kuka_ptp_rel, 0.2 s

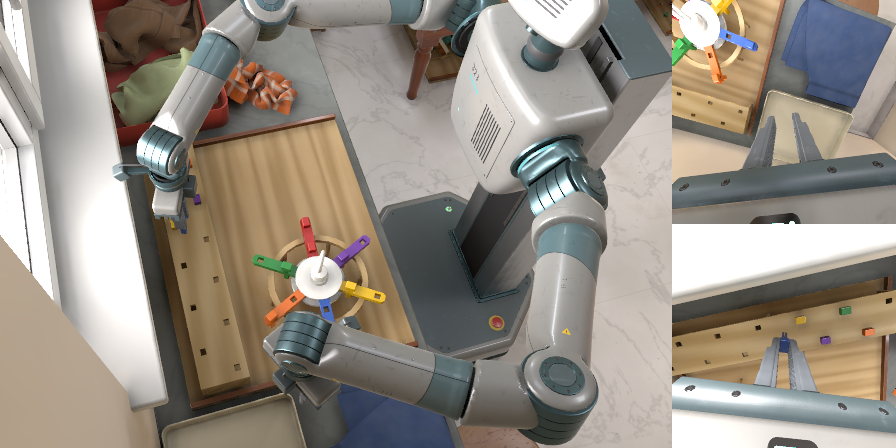R joints 100 6 -111 59 -71 79 69, 742 -27 178, 0 -1 -100, -34 -94 1, 15. L joints 123 54 -121 94 108 -85 60, 611 406 289, 0 0 -100, -43 90 0, 28. Torso joints 655. Base. Camera 717 677 1465, -20 -42 -89, -95 29 7

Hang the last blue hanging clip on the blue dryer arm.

R: PTP_REL {A1 -0.12, A2 -2.26, A3 1.63, A4 1.54, A5 -0.84, A6 0.01, A7 -8.83}
R: GRIP(0.0)
